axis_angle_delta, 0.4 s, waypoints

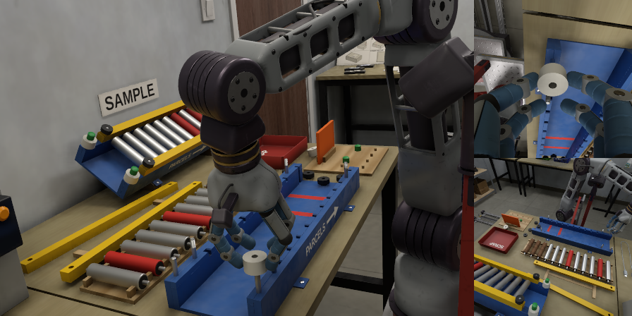R 489 363 107, 3 -24 -97, 99 16 -1, 28, tips 18 -22 147, 18 22 147, -18 17 145, -18 -16 146. Camera 205 887 434, 48 -83 -30, -88 -47 -10

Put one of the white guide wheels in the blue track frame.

position: -0.1 0.0 -0.4; rotation: 0.92 0.24 0.29 0.1; gripper: 1.4; thumb: 0.0 0.3 -0.1; index: 0.0 -0.3 -0.1; middle: 0.0 0.2 0.1; ring: 0.0 -0.1 0.0
